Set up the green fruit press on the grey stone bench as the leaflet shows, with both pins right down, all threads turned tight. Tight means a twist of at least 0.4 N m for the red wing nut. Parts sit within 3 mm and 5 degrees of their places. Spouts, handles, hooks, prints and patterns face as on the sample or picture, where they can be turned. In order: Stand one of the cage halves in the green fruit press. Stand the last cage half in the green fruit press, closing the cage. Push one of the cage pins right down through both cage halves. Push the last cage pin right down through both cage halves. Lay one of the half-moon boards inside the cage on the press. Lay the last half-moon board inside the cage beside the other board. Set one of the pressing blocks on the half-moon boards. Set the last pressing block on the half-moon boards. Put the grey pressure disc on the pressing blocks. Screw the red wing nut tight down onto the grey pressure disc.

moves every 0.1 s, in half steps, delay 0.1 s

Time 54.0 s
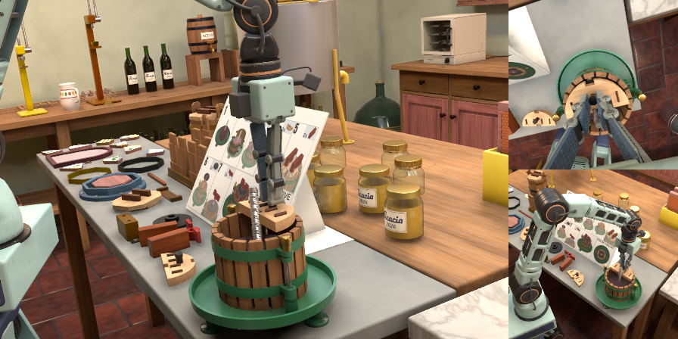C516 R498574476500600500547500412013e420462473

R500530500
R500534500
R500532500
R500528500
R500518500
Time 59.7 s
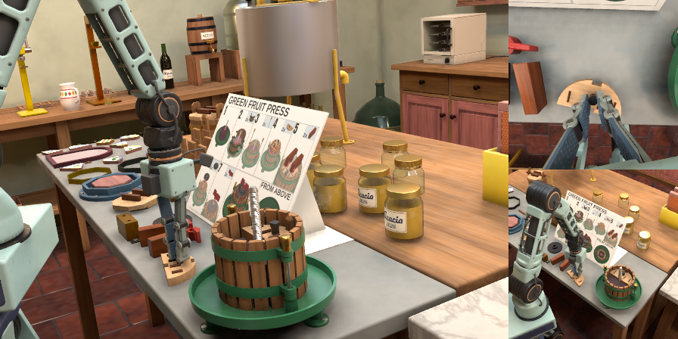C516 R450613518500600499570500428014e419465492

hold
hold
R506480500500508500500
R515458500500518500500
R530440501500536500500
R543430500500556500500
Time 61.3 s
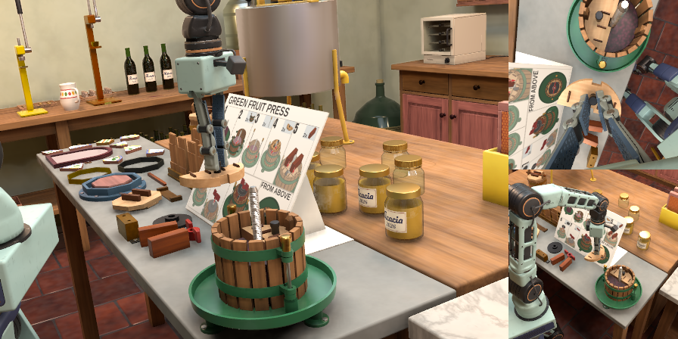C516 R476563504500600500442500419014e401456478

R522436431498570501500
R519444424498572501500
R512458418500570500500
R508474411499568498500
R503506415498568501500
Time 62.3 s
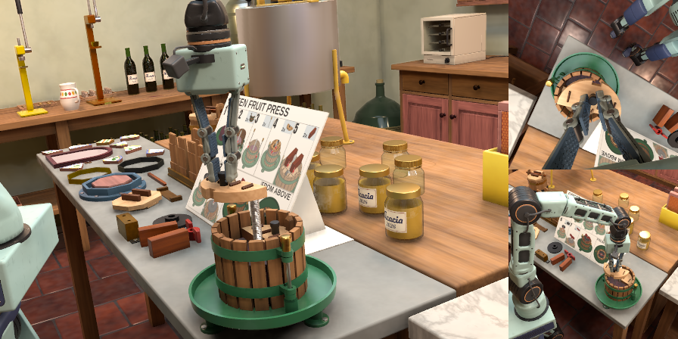C516 R480562467499600500407499536014e400455472

R512546502500530500500e530508520
R518526508500512500500
R514512509500504500500
hold
hold
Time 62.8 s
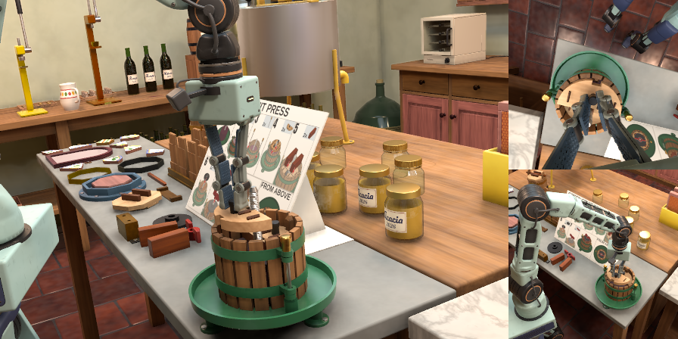C516 R483572468499600499415500553014e407457476

hold
hold
R503502501
R505506502
R505512502
R503516501
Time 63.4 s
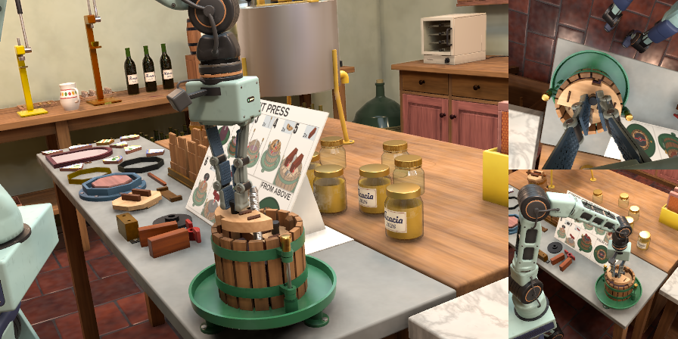C516 R484572468499600500415500553014e408458476

R500520500
R498524501
R500530500
R500534500
R500532500
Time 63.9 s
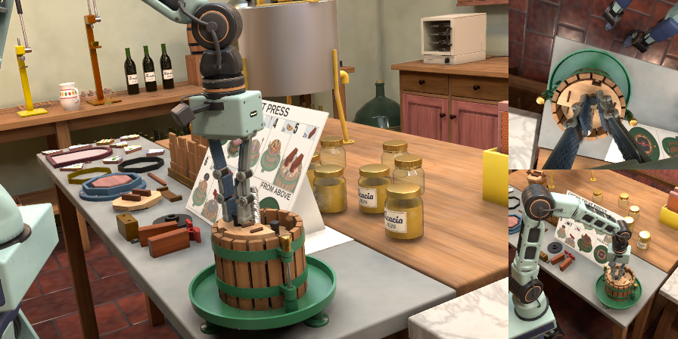C516 R484578468499600500415500553014e412459477

R498526501
R500520500
R500514500
R500508500
R500504500
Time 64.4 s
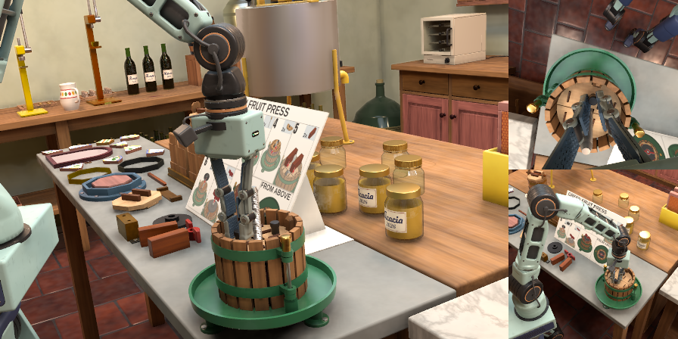C516 R484585468499600500415500553014e415460479

hold
hold
R500502500500500500512
hold
hold
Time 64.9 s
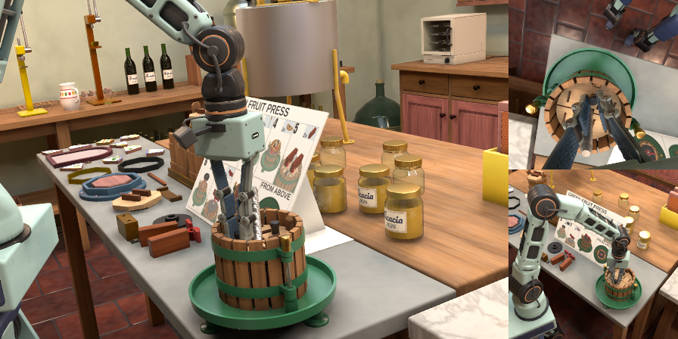C516 R484585468500600500415500553018e416461479

hold
R500486500
R500466500
R496438500500496500500
R485414500500492500500
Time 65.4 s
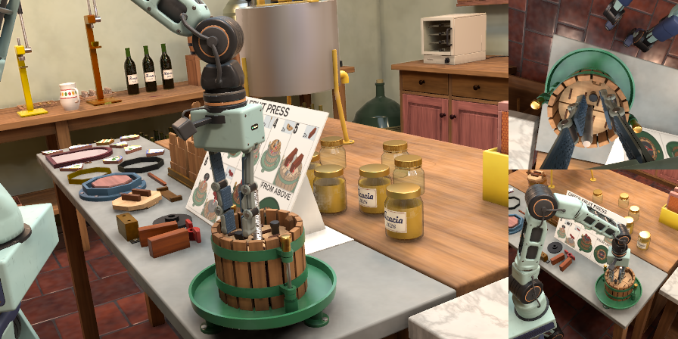C516 R484580468500600500415500553026e414460478

R478408509500486500540
R474418526500484500540
R471442552500482500540
R472472580500482500540
R475504598499480503540
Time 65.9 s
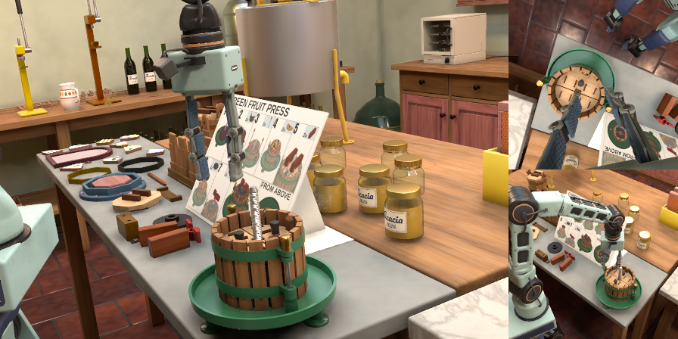C516 R478560476501600500408501540054e397455472

R479528603499480503540
R479542603501478502527
R478548601502478499500
R478552597502480499500
R476556596503480501500
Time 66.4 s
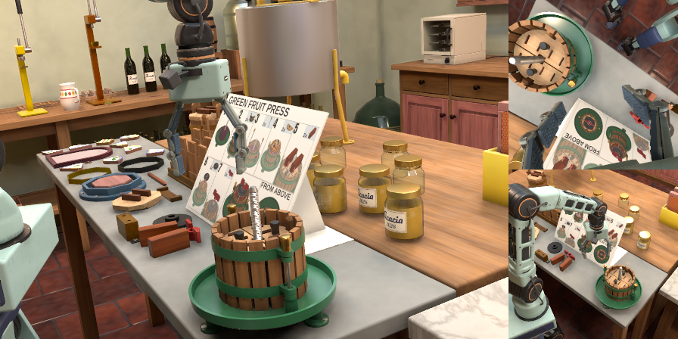C516 R472569504500600499402501522102e398455477

R475560594502478499500
R472560591502480499500
R466560589502480499500
R464560588502480499500
R459560585502478499500
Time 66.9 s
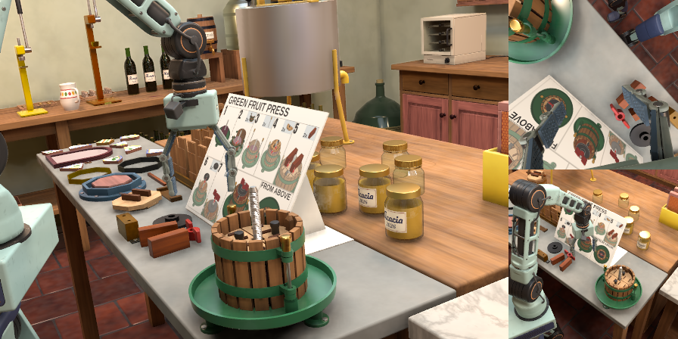C516 R464586529500600499400500502102e406459490

R452560584502478499500
R443558579500480500500
R434554572501480502500
R426546562503480501500
R419536552502480499500
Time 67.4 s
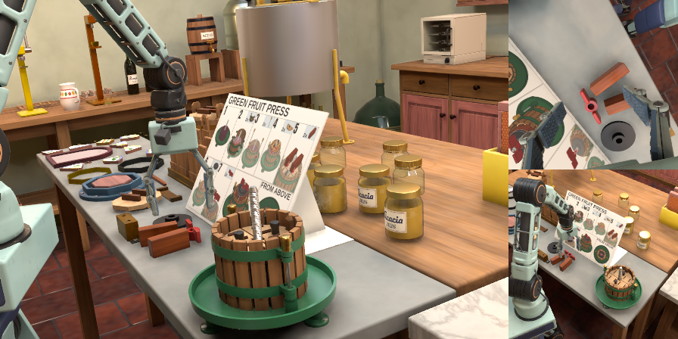C516 R449602551500600499402500483102e409466505

R426526536502484499500
R445516524502488499500
R470506510
R486502503501498502500
hold
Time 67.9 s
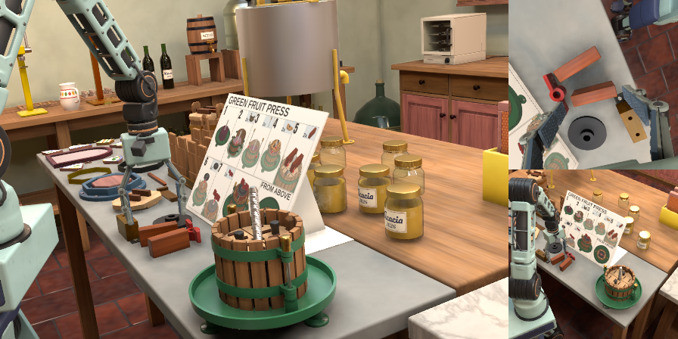C516 R434607558501600500404501472102e405467511

hold
hold
R500514500
R500528500
R500530500
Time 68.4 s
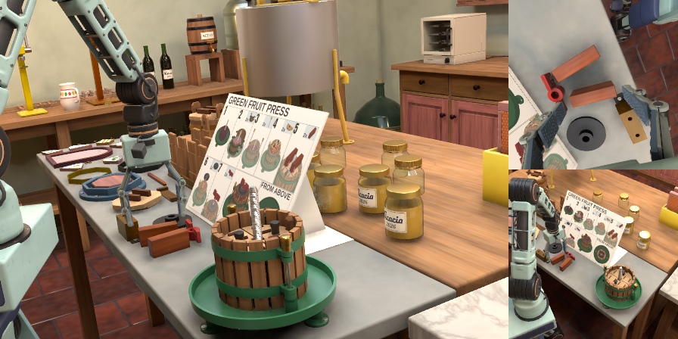C516 R434609558500600500404500472102e405468511

R500524500
R500514500
hold
hold
R500498500500500500460
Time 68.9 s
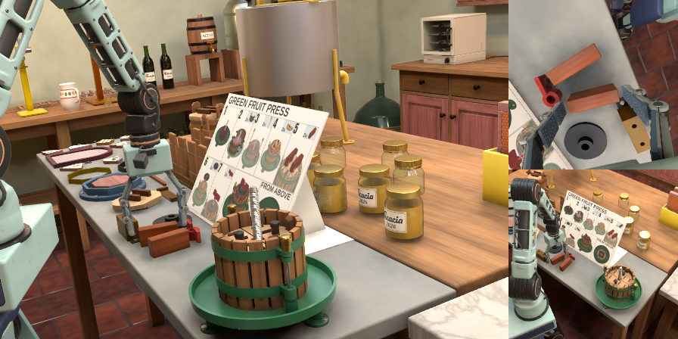C516 R434613558500600500404500472103e407471515

R500500500500500500460
R500500500500500500460
R500500500500500500460
R500500500500500500490
R500500500500500500490
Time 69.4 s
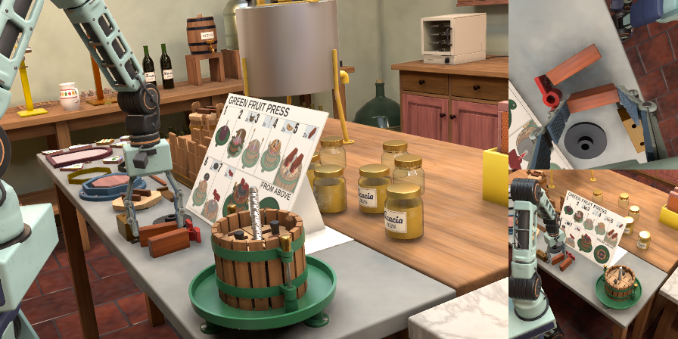C516 R434613558500600500404500472085e407471515

R500500500500500500490
hold
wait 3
R508482499
R517460495500498500500
R537440490
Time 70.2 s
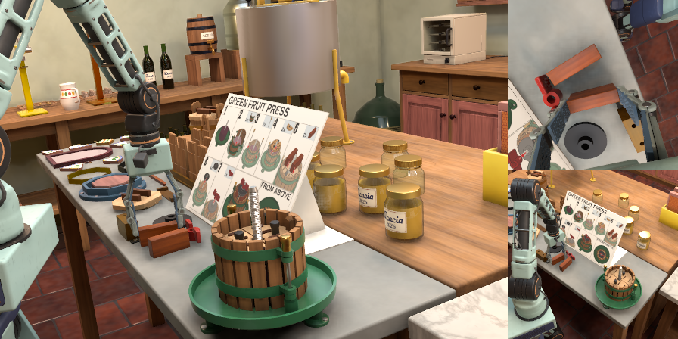C516 R434612558500600500404500472085e407470514

R553430483500498500500
R563424475500496500500
R564422466500496500500
R560424457498496501500
R558426451497496499500
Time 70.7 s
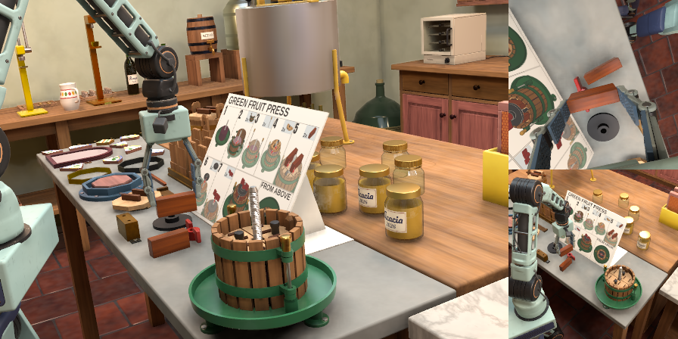C516 R448593552500600500405500469085e406463501

R557430443499496498500
R553432438500496500500
R551434432500496500500
R547438429
R545440424498496501500
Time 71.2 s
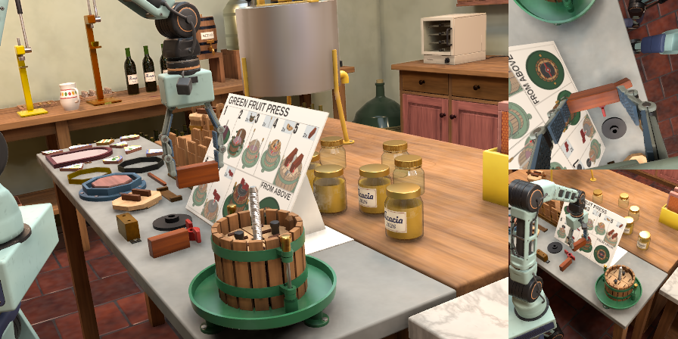C516 R463573536500600501406500465085e403458488

R544442420498496501500
R542448416500496500500
R539452413499496498500
R538456412497496499500
R536458408498496501500
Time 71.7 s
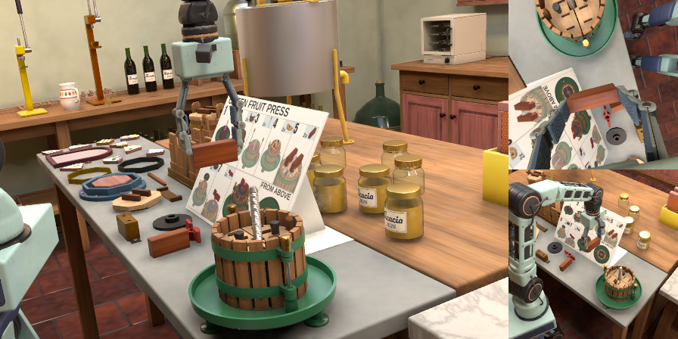C516 R475558514500600501408501462085e400456479

R536464406
R534468402500496500500
R532478401
R534486400497496499500
R534502400497496499500
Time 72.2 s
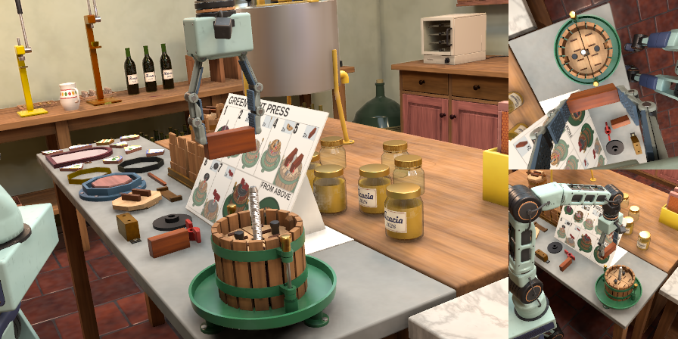C516 R484549488500600501409500458085e400455474

R533518405500496500500
R529542422500496500500
R527562444
R522578474497498499500
R516580496497496499500
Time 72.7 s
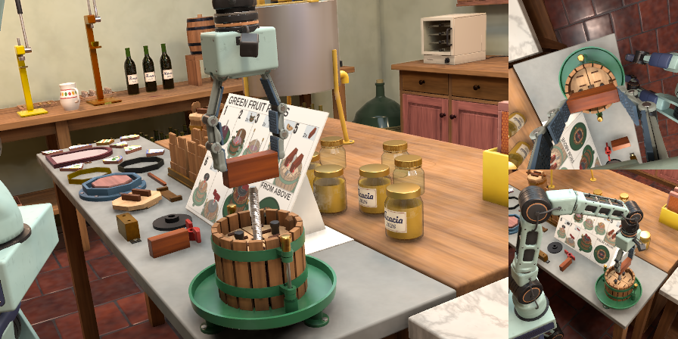C516 R492557465499600501411500455085e409458473

R509564507
R504542511
R501520508
hold
hold
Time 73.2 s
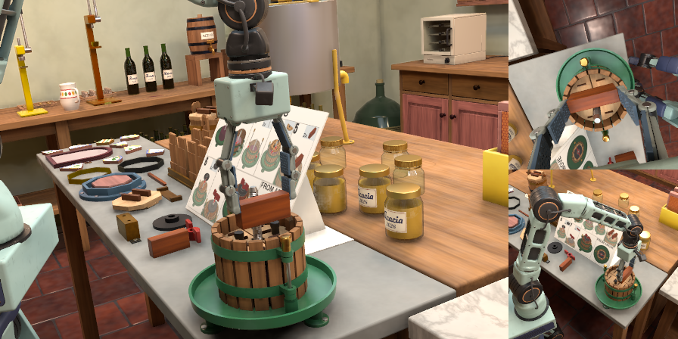C516 R495571466500600500411500453085e417461475

hold
R500508500502498499500
R501518502
R500526500
R500528500
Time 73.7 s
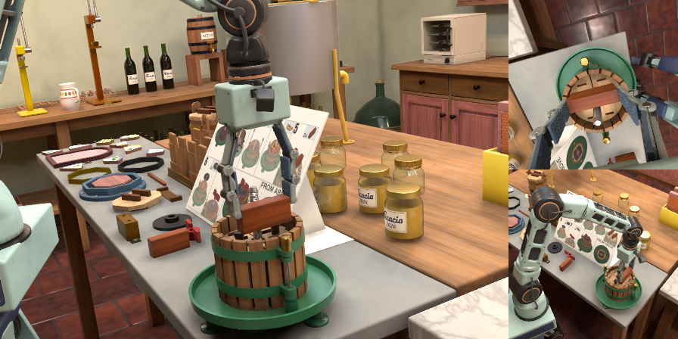C516 R495574466500600501412501453085e417461475

R500524500
R500518500
R500514500
R500512500
R500510500
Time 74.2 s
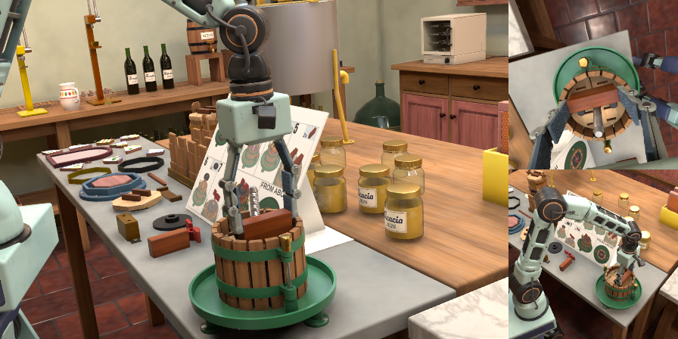C516 R495580466500600501412500453085e420462475

R500508500
hold
hold
R500502500500500500511
hold
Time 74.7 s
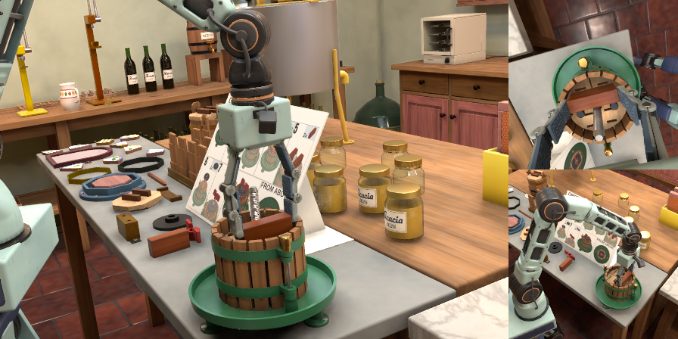C516 R495581466500600501412500453085e421463475

hold
hold
R499496498
R500478500
R498462501
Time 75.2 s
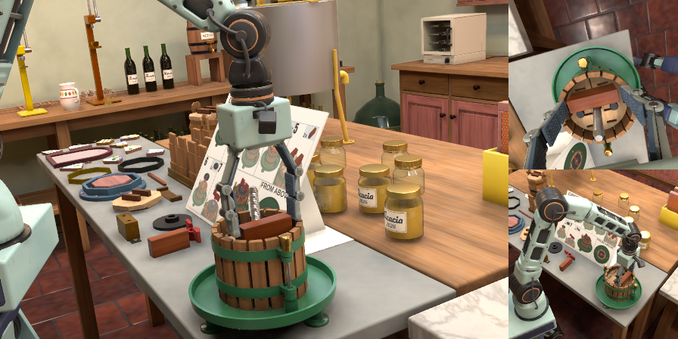C516 R495580466500600501412500453096e421463475

R493460509
R485468521500498500506
R470484544
R453500566
R445514582500498500500
